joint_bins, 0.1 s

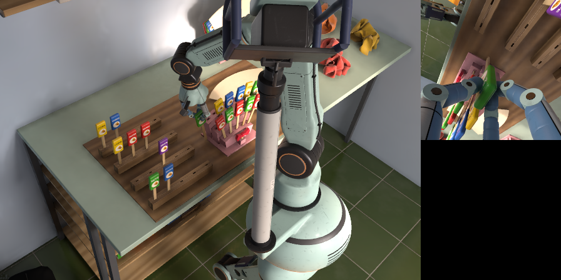R joints -20 2 121 -17 57 29, 334 69 240, -3 -22 -98, 100 1 -3, 6, tips 0 -19 147, 6 4 146, -6 4 146. Torso joints 271. Base. Camera -436 800 1242, 48 -50 -73, -67 -74 6

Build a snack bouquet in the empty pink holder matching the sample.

133 132 125 121 130 127 4 128 128 128 128 128 128 128 128 128 128 128 128 128
